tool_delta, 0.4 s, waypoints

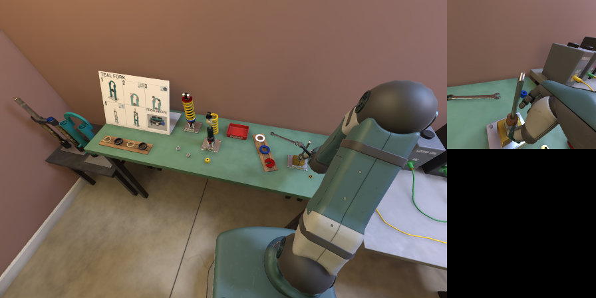R 394 713 494, -23 87 43, 88 0 47, 27, tips 15 17 124, 15 76 126, 6 44 74. Base. Camera 798, 0 80 60, 100 0 0

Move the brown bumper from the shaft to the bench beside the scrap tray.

R501499515500500499501t500500500i500501500m500500500
